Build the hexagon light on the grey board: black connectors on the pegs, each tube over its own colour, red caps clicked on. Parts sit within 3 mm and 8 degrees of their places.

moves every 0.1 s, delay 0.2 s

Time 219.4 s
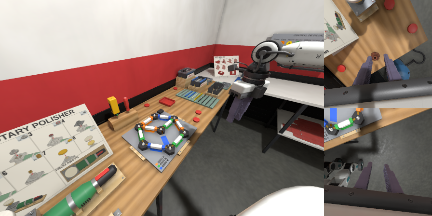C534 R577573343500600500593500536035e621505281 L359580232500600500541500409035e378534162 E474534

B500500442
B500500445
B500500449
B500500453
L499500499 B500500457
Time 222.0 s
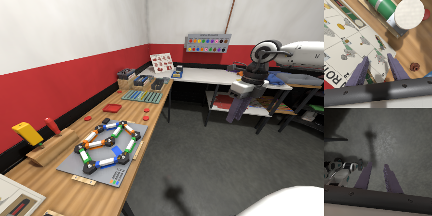C534 R577573343500600500593500537035e620505282 L353579207499599513564511424056e396535140 E474534

L482503461507483497500e516506490
L478506469508484497500
L474510478508484496500
L470513487508483495500
L465516499508484495500
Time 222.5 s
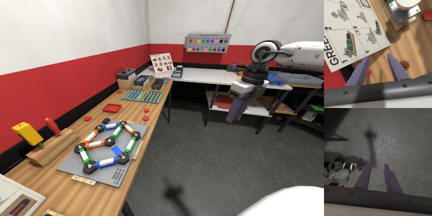C534 R577573343500600500593500537035e620505282 L343581184498596528585517450056e408539131 E474534

L461519508508485495500
L459522516508486496500e472507521
L458525523510488496500
L458526527513491497500
L460526527515495499500
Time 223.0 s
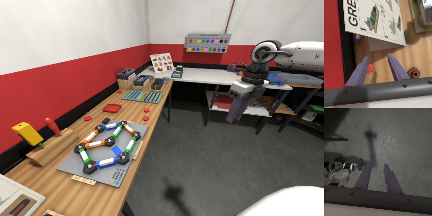C534 R577573343500600500593500537035e620505282 L324591184497590543597513480056e398541138 E474534

L468520522513498501500
L477513515510499502500
L488506508
L495501502
L499500500500500501500
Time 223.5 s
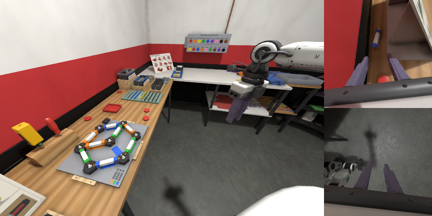C534 R577573343500600500593500537035e621505282 L305603195495577564599513492056e383542155 E474534

hold
hold
L501510511
L501520522
L499523528
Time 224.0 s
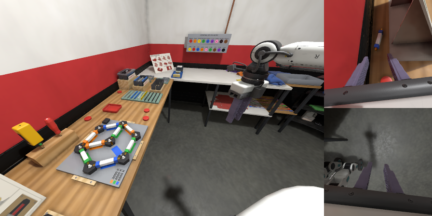C534 R577573343500600500593500537035e620505282 L304603196494576564599514492056e382542156 E474534

L497521530
L496519529
L497519526
L499518522
L502518519
